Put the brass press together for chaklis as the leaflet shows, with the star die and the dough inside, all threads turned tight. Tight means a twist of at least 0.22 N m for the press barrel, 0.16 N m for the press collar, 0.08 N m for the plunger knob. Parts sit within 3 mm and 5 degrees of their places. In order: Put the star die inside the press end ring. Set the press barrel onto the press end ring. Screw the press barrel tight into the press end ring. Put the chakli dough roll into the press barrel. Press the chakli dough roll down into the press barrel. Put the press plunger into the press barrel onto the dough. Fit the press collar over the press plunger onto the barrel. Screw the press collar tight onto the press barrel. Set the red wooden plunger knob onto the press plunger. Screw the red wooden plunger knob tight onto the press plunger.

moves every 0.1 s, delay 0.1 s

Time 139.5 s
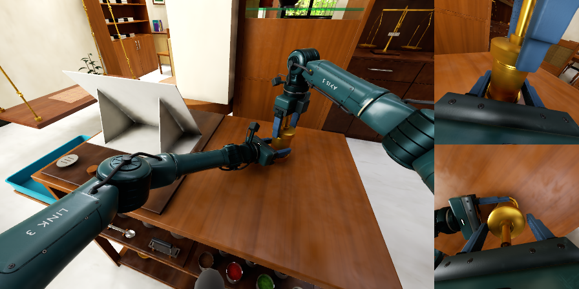C537 R557585376501600500574500568083e585544308 L559599377587517547548500412062e458565304

R500500500500446500500
R500500500500446500500
R500500500500446500500
R500500500500446500500
R500499500500446500500
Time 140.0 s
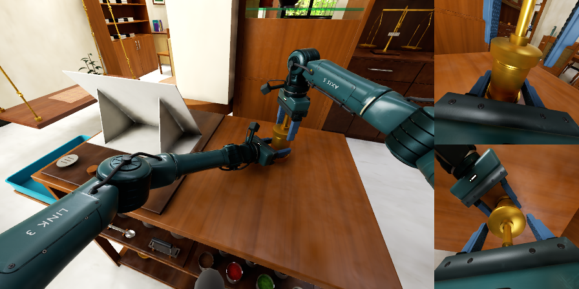C537 R557585376500600500480500598083e585543307 L559599377587517547548500412062e458565304

R500499500500446500500
R500500500500446500500
R500500500500448500500
R500500500500459499500
R500500500500473499500
